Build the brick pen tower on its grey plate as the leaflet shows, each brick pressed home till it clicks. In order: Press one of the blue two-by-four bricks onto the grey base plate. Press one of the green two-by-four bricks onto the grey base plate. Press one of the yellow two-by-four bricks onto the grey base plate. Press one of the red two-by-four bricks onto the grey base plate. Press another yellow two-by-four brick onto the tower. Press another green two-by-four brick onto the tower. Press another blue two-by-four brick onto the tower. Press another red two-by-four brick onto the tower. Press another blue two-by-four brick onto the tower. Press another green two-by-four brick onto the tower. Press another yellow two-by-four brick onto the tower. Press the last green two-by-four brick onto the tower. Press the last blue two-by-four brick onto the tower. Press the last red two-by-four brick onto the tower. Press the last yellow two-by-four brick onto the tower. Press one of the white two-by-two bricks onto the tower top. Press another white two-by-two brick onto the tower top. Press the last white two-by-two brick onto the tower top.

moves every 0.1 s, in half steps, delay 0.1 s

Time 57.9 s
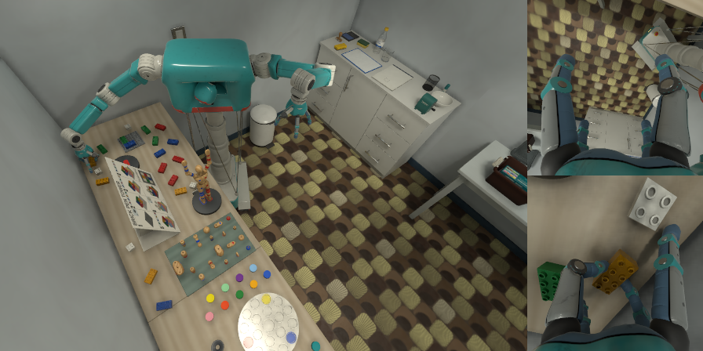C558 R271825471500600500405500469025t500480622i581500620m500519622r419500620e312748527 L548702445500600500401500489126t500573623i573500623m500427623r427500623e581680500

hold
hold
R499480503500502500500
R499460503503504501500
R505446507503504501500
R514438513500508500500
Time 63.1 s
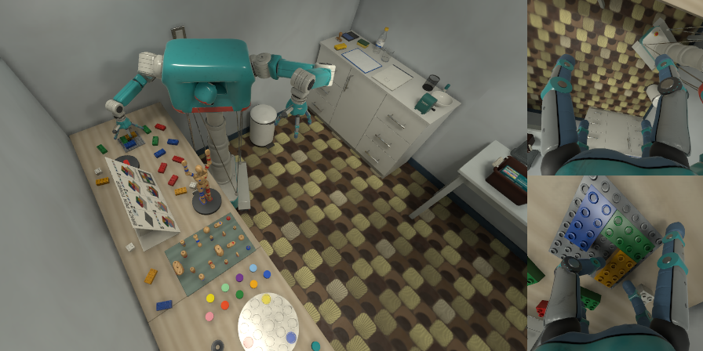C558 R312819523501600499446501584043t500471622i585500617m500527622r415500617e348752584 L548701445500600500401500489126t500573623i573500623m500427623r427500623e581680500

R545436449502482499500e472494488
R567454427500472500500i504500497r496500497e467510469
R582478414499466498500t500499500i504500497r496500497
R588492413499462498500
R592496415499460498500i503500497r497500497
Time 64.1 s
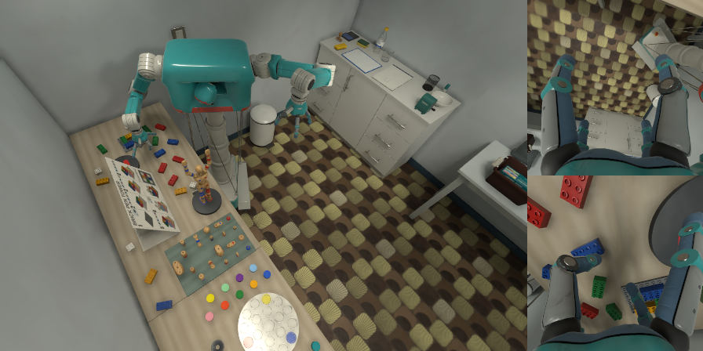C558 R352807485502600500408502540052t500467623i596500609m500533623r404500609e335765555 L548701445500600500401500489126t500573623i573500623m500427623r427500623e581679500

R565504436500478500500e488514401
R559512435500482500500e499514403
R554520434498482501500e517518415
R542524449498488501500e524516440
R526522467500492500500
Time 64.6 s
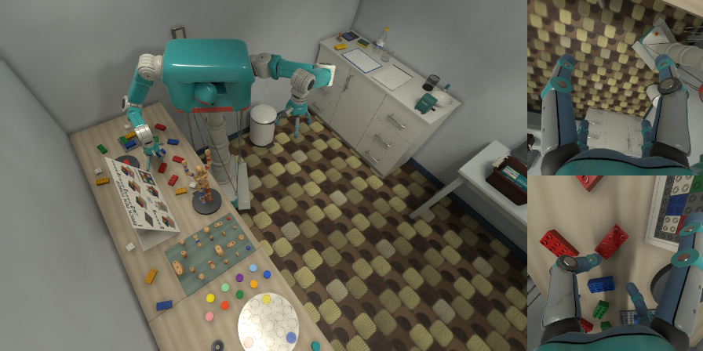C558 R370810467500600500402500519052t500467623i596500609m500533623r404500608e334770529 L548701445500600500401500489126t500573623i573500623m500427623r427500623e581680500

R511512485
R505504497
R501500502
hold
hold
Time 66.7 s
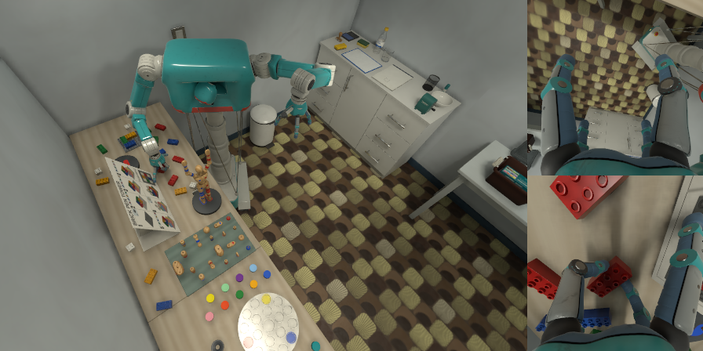C558 R373824461500600500401500516026t500480622i595500610m500520622r405500610e339772525 L548701445500600500401500489126t500573623i573500623m500427623r427500623e581679500

R484432509501480497500i495500504m500466477r505500504
R466432514499462496500i495500504r505500504e444464500
R452440521499444496500i494500504r506500504e427448507
R443454527499432496500
R440468529498426497500i496500503r505500503
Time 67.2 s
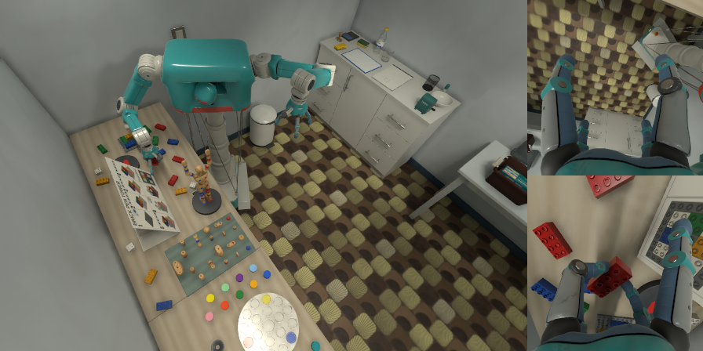C558 R367808464503600500401503489025t500481622i587500616m500520622r413500616e327765525 L548701445500600500401500489126t500573623i573500623m500427623r427500623e581680500

R442480528496424498500i495500503r505500503
R444486529497424499500r506500503
R449488528499424498500i498500501
R453490527499422498500i499500501
R456490528497422499500i498500501r504500502
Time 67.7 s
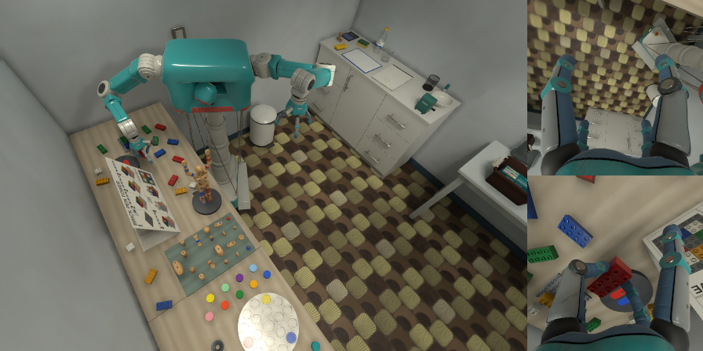C558 R351802471505600501433504426025t500481622i581500620m500520622r421500620e310746532 L548701445500600500401500489126t500573623i573500623m500427623r427500623e581680500

R459492528496424501500i499500500
R463494528494424499500i501500499
R466494528497424499500i500500499
R467498530497422499500i498500501
R469502529497422499500
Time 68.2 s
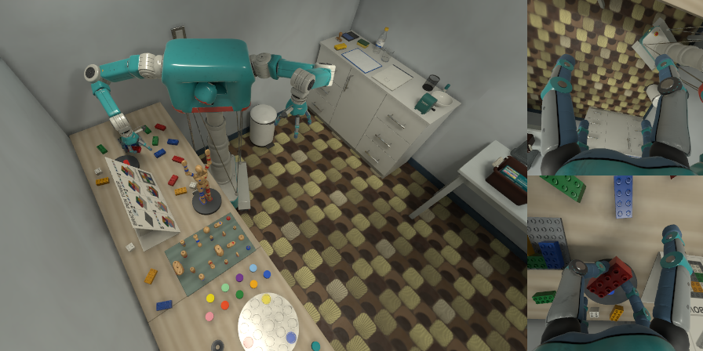C558 R341801479504600501499501400025t500481622i581500620m500520622r424500622e302726538 L548701445500600500401500489126t500573623i573500623m500427623r427500623e581680500

R473506531498424501500i496500502
R474508533497422502500
R475510534497422499500
R476512536497424499500
R480514541497424499500
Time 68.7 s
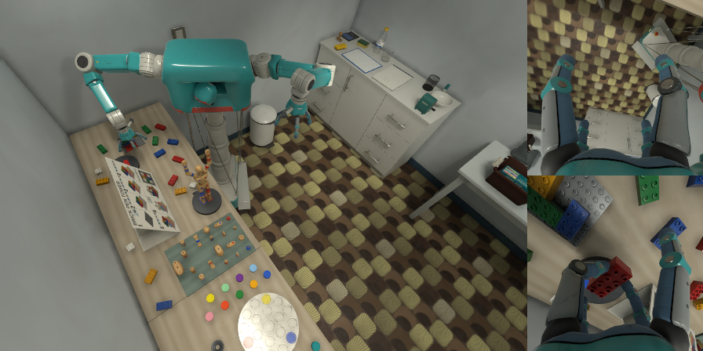C558 R333803487503600501566499425025t500481622i576500622m500520622r425500622e299711539 L548701445500600500401500489126t500573623i573500623m500427623r427500623e581680500

R483516543497422499500
R483516546498422501500
R484516550497424502500e501470497
R484518555497424502500e502478499
R483520560498424501500e501478497
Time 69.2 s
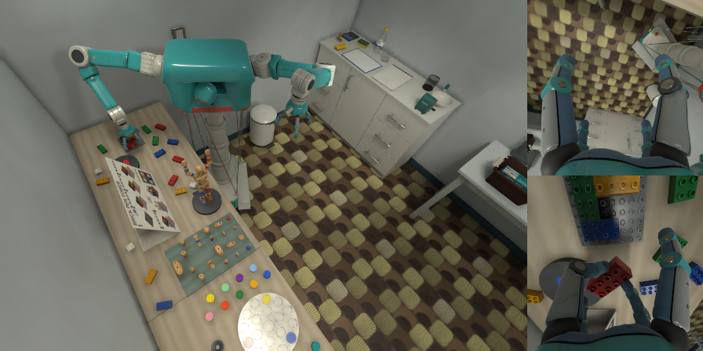C558 R328808499501600501599499488025t500481622i576500622m500520622r425500622e299700537 L548701445500600500401500489126t500573623i573500623m500427623r427500623e581680500

R478522564498424501500e501484502
R477522565498426501500e501486494
R477520555498440501500e500488486
R481514542498456501500e500494483
R489508522498478501500e500498486
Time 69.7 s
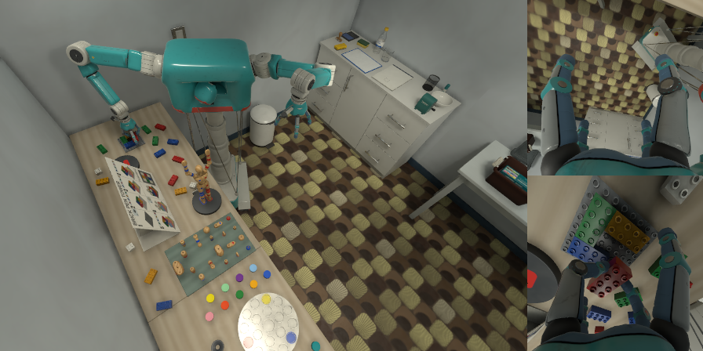C558 R322814515500600500584500554025t500481622i576500622m500520622r425500622e299695536 L548701445500600500401500489126t500573623i573500623m500427623r427500623e581680500

hold
R500498500500500500500
R500498500
hold
hold
hold
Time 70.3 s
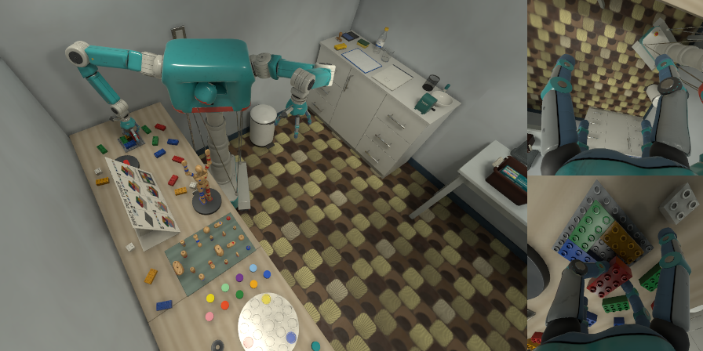C558 R321816518499600499578501562025t500481622i576500622m500520622r425500622e299695534 L548701445500600500401500489126t500573623i573500623m500427623r427500623e581680500

R502518499499500498500
R502536499496500498500
R501532502496500498500
R499520503
R500512500
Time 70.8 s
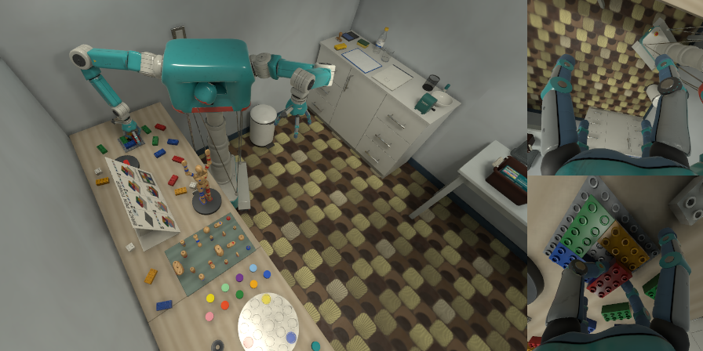C558 R321822518501600497579501562025t500481622i576500622m500520622r425500622e299702538 L548701445500600500401500489126t500573623i573500623m500427623r427500623e581680500

R500508500
R498504501
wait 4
Rt500512494m500481490
Rt500501500m500499500
R498498501t500499500m500501500
R498492501t500497500m500502500
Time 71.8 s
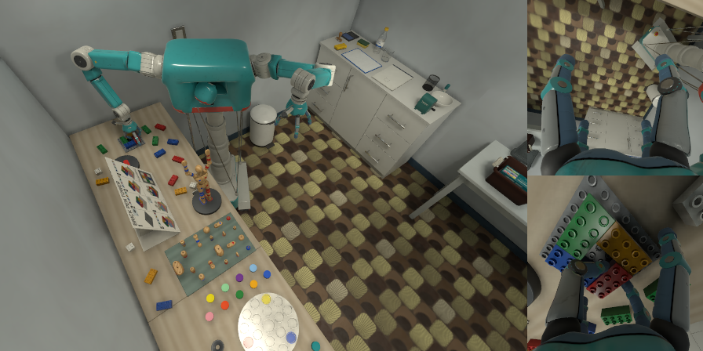C558 R321824518501600497579501562027t500480622i576500622m500521622r425500622e299704539 L548701445500600500401500489126t500573623i573500623m500427623r427500623e581680500

R500480500
R500470500m500501500
R500478500
Rt500499500i510500495m500502500r490500495
Rt500498501i513500493r486500492
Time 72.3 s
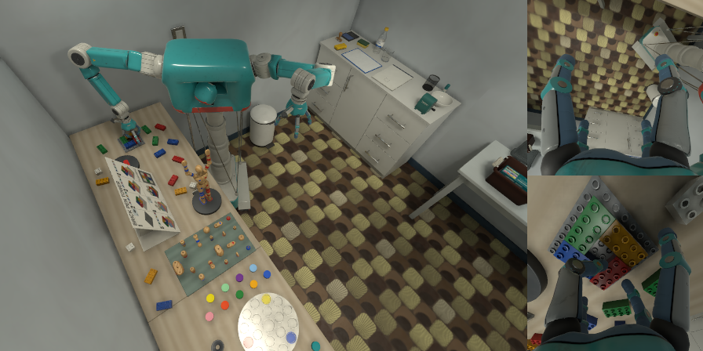C558 R321819518501600497579501562032t500478622i576500622m500523622r424500622e299699536 L548701445500600500401500489126t500573623i573500623m500427623r427500623e581680500

R499496503t500497501i515500490m500502500r485500491
Ri511500492m500502501r488500491
Ri507500494
R500500500t500503501i507500494m500497501r495500495
R502500496503500501500m500495500
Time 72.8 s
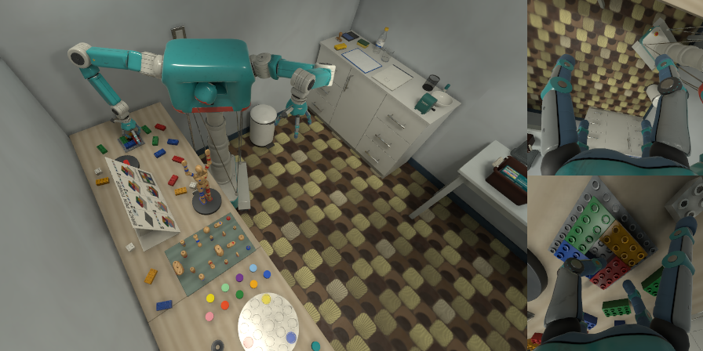C558 R321819518501600497579501562037t500475623i592500612m500526623r408500613e299699536 L548701445500600500401500489126t500573623i573500623m500427623r427500623e581680500

R507498493503498501500t500504500m500494500
R509498489503496501500t500506500m500494500
R509500492503498501500t500506500m500494500
R504500495t500505500i501500499m500494500
R502500499t500505500m500494500
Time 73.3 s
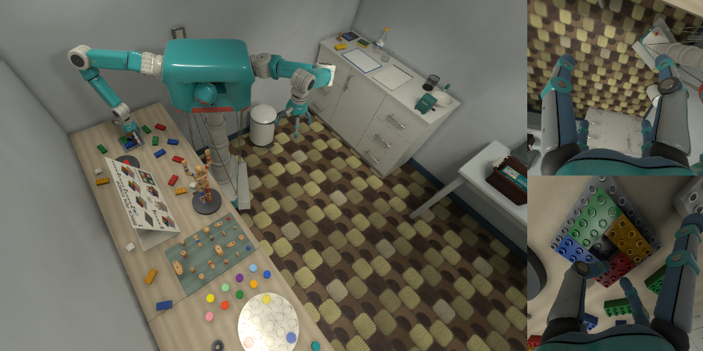C558 R323820516500600500578500563022t500483623i595500609m500518624r408500612e299700535 L548701445500600500401500489126t500573623i573500623m500427623r427500623e581680500

R500504500t500505500m500494500
R500510500t500505500m500494500
R500516500t500504498m500493497
R498522501t500506496i500500499m500490495r497500498
R498526501t500507496i499500501r498500498
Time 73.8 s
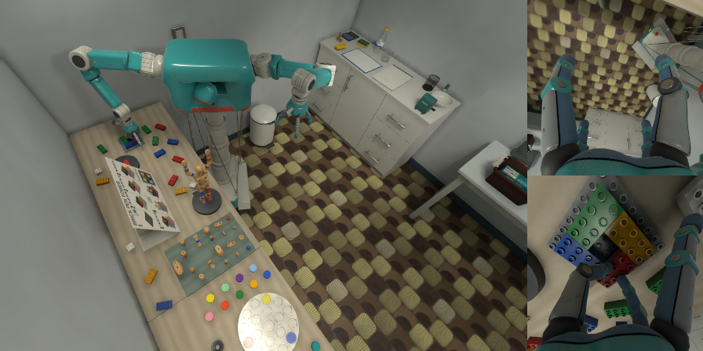C558 R323821515500600500578500563015t500485624i595500610m500513623r408500612e298702535 L549702445500600500401500489126t500573623i573500623m500427623r427500623e581680500

R498526501t500508496i499500501m500489495r499500499
R498526501t500509496i499500501m500488495r501500501
Rt500510495m500487494r504500503
Rt500511495i499500501m500485493
hold
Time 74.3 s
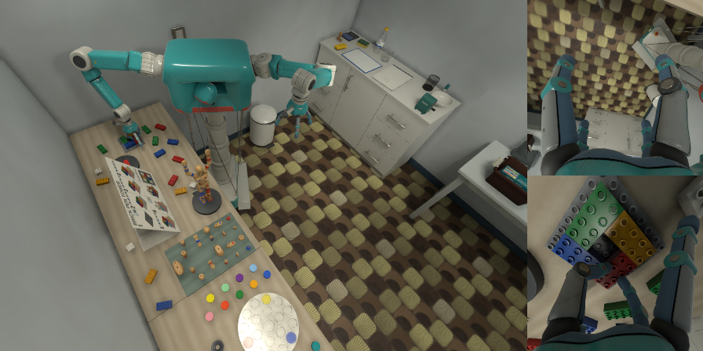C558 R323821515499600500578501563015t500485622i593500612m500513621r408500612e298703536 L549702445500600500401500489126t500573623i573500623m500427623r427500623e581680500

R498522501t500512495i499500501m500484493
R496506501t500505498i500500499m500492497r499500499
R496488501t500492500i502500498m500508501r495500496
R496476501t500483500i503500497m500519501r493500495
R503468501t500481501i507500494m500521502
R504464502501500502500
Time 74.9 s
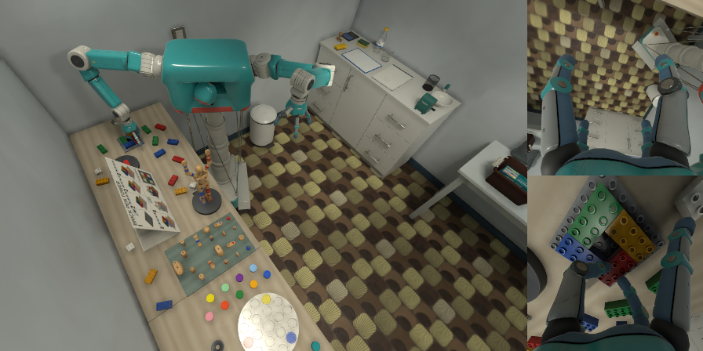C558 R322819515500600500578500563025t500479622i591500613m500518622r407500611e298700534 L548701445500600500401500489126t500573623i573500623m500427623r427500623e581680500

R501462502
R498466501498500501500i502500498r499500499
R501472502
Rr498500498
R500494500
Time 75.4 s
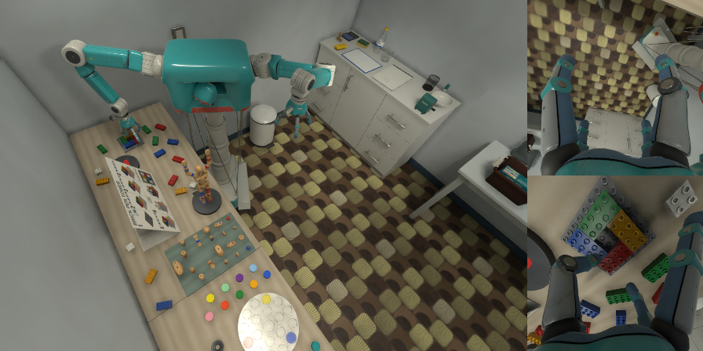C558 R323811516499600499578501563053t500467623i596500608m500533623r405500610e300690527 L548701445500600500401500489126t500573623i573500623m500427623r427500623e581680500

hold
hold
R497504471501504502500t500496500m500505500
R495510436502508506500t500487500m500513500
R489512403500512507500t500485500m500516500
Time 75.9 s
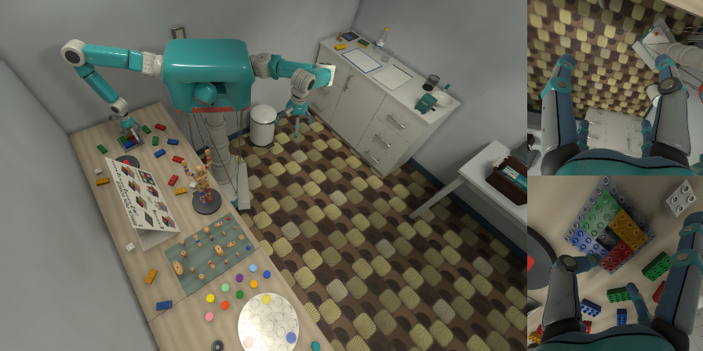C558 R323811513498600500579502562054t500466623i596500608m500534623r405500610e300690526 L548701445500600500401500489126t500573623i573500623m500427623r427500623e581680500

R485508387501514504500
R480500387501514502500
R475490393500514500500
R468486398500512500500m500501500
R465484403499512498500
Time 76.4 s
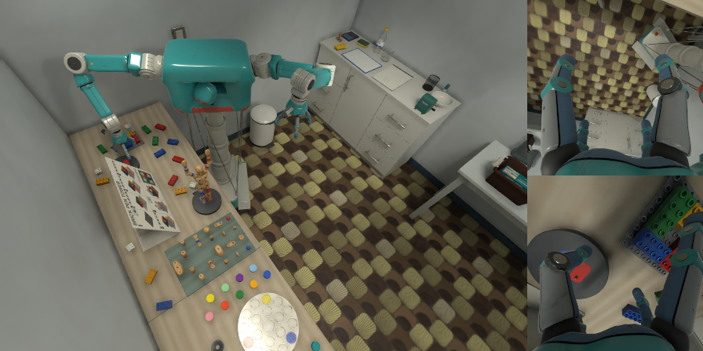C558 R318812484495600501586504552084t500451623i596500608m500549623r405500610e299701523 L548701445500600500401500489126t500573623i573500623m500427623r427500623e581680500

R460486406499512498500
R456488409499512498500
R454492405499512498500
R450496403499512498500
R451506408499512498500
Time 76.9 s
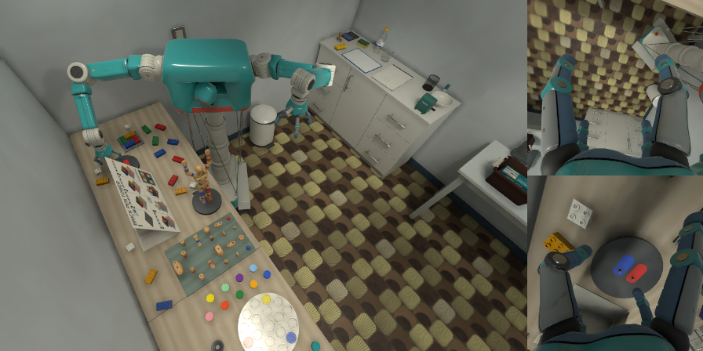C558 R306809458497600501591502541085t500451623i596500608m500549623r405500610e300713516 L548701445500600500401500489126t500573623i573500623m500427623r427500623e581680500

R455516417499512498500
R467522442499508498500
R480520468499504498500
R489510488
R496502498498502501500
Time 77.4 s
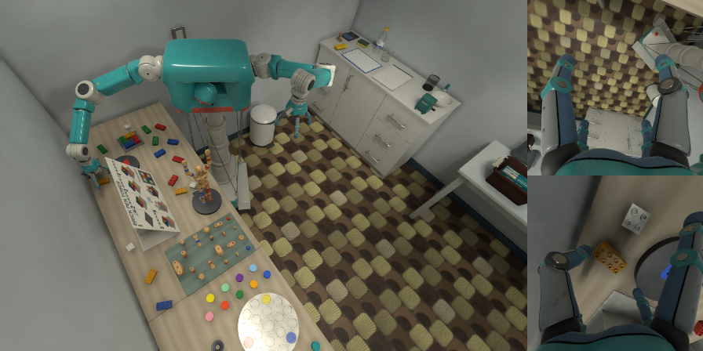C558 R297813439500600501594499533085t500451623i596500608m500549623r405500610e306728504 L548701445500600500401500489126t500573623i573500623m500427623r427500623e581680500

hold
hold
hold
R499524498t500505500m500495500
R497548495
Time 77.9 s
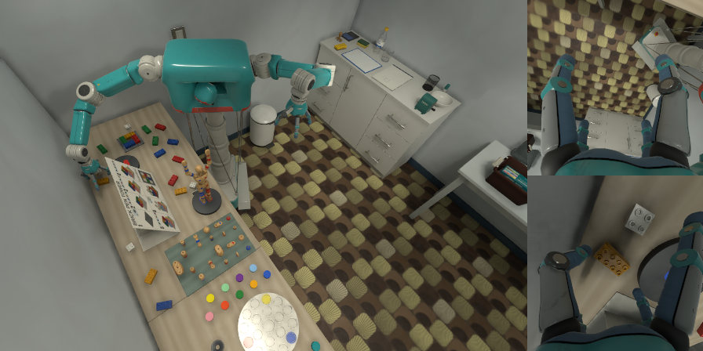C558 R296814439500600500595500533085t500451623i596500608m500549623r405500610e306728503 L548701445500600500401500489126t500573623i573500623m500427623r427500623e581680500

R499550496t500505500
R499536498t500505500m500495500
R501520502t500505500m500495500
R501508502m500495500
Rt500505500m500495500r499500499
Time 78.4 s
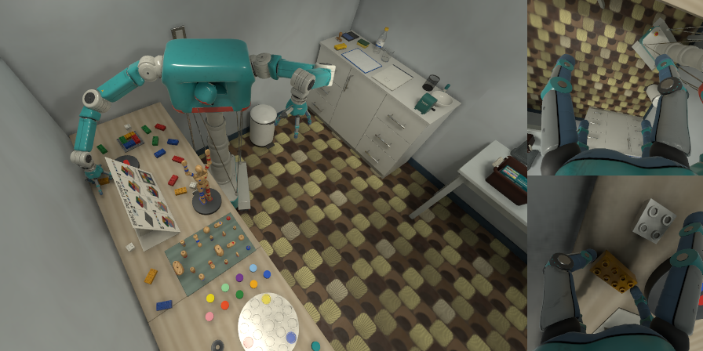C558 R296825438500600500595500533069t500459623i596500608m500542623r405500610e311736500 L548701445500600500401500489126t500573623i573500623m500427623r427500623e581680500

Rt500505500m500495500
Rm500495500
Rt500505500m500495500
Rt500505499i499500501m500492498
Rt500516495i496500504m500476492r501500500
Rt500525490i495500504m500463483r503500503
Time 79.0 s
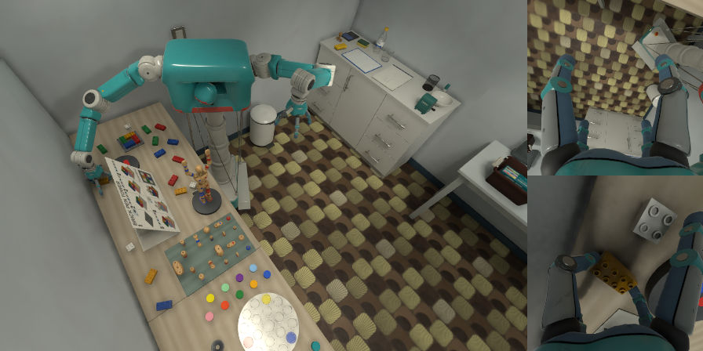C558 R296825438500600500595500533060t500464623i596500608m500538624r406500610e311736500 L548701445500600500401500489126t500573623i573500623m500427623r427500623e581680500

Rt500527488i495500504m500461481r505500504e505514507
Rt500528488i495500504m500461481r505500504e511528512
R498498501i495500504r505500503e515536514
Ri495500504r504500503e516536513
Ri494500504r503500502e518536512
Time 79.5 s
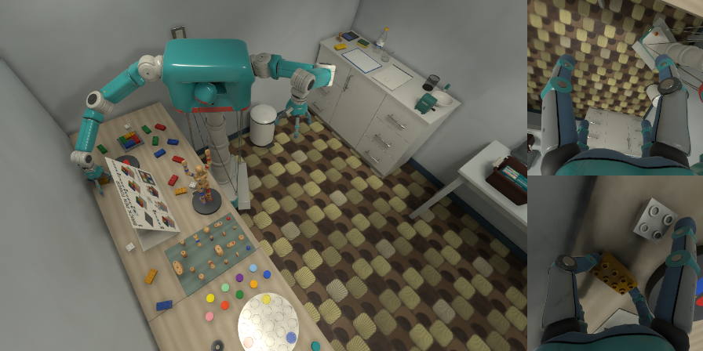C558 R296825438500600500595500533057t500466622i590500614m500536622r412500615e313741502 L548701445500600500401500489126t500573623i573500623m500427623r427500623e581680500

Ri495500503r505500503e521536510
R500498500r503500502e526536506
R500496500498500501500i496500502r502500501e527536503
Ri496500502r502500501e527534503
Ri496500502e529532500
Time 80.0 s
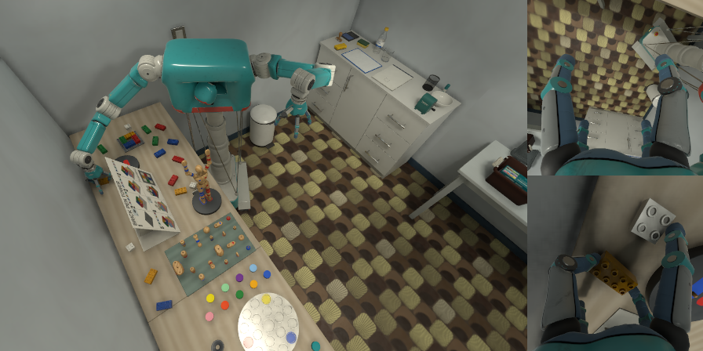C558 R296825438500600500595500533057t500466622i583500618m500536622r417500619e319751504 L548701445500600500401500489126t500573623i573500623m500427623r427500623e581679500

R500498500i496500502r502500501e531532496
Ri496500502r502500501e527526493
hold
hold
Ri498500501r502500501
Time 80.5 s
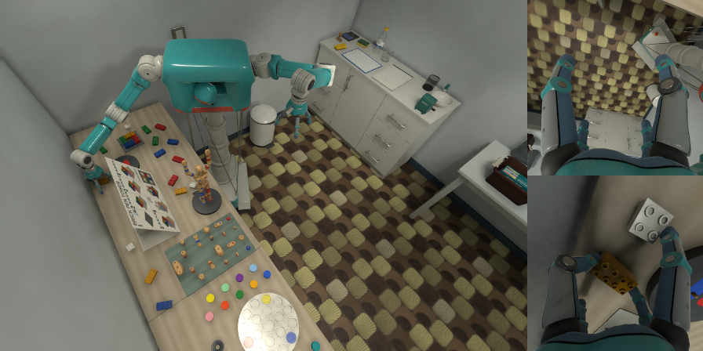C558 R296825438500600500595500533057t500466622i577500621m500536622r420500620e325758503 L548702445500600500401500489126t500573623i573500623m500427623r427500623e581680500

hold
hold
R501478502
R501458504502500499500
R501444512
R502438520
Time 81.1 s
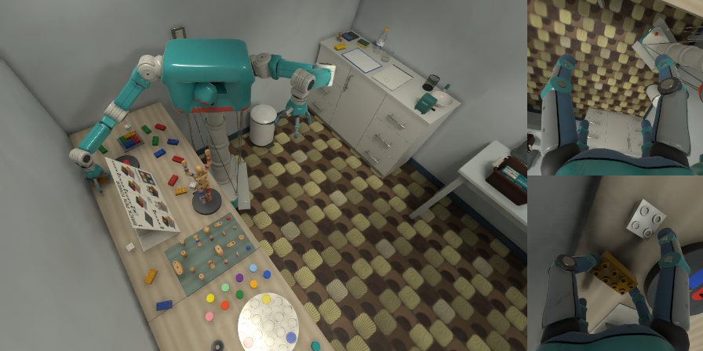C558 R296821438500600500595500533057t500466622i576500622m500536622r421500621e324757504 L548701445500600500401500489126t500573623i573500623m500427623r427500623e581679500

R506442540500498500500
R506452561500494500500e484502569
R506462586501492497500e487504587
R506468603501490497500e488500603
R505476616501486497500e492494615
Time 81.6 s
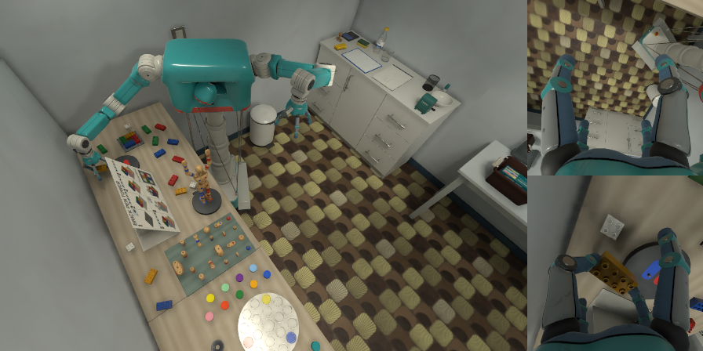C558 R297807451500600500593500536057t500466622i576500622m500536622r421500621e319756520 L548701445500600500401500489126t500573623i573500623m500427623r427500623e581679500

R506482622501482497500e500488619
R510488624501482497500e510484620
R512494623501484497500e519480618
R514500622502484499500e528476614
R518506621502484499500e538472612
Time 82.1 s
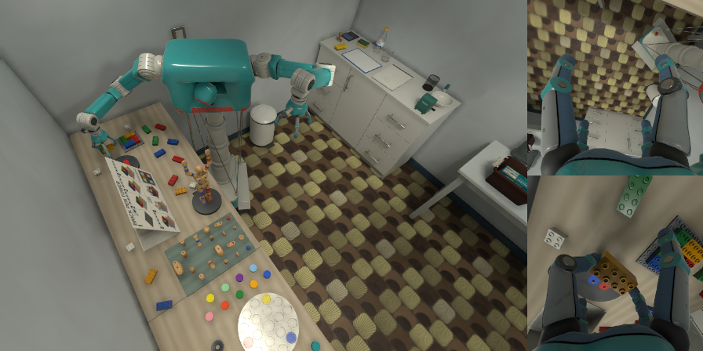C558 R300803484502600501587498550057t500466622i576500622m500536622r421500621e320753553 L548701445500600500401500489126t500573623i573500623m500427623r427500623e581680500

R521518619500484500500e548472608
R523526611499484503500e554472596
R519528584499488503500e548480569
R513526554501494502500e533490541
R505516525
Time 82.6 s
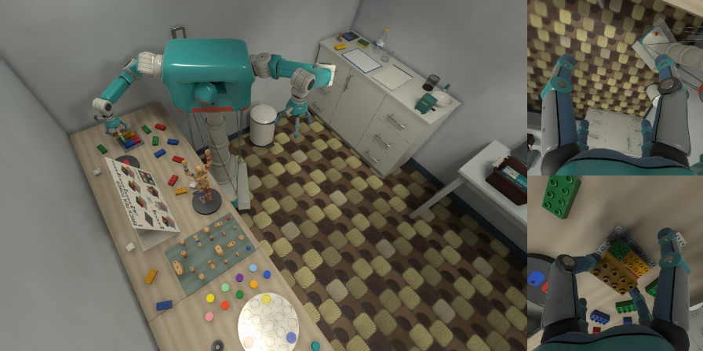C558 R305809514500600501579499562057t500466622i576500622m500536622r421500621e333746580 L548701445500600500401500489126t500573623i573500623m500427623r427500623e581679500

R503506508
hold
hold
hold
hold
hold
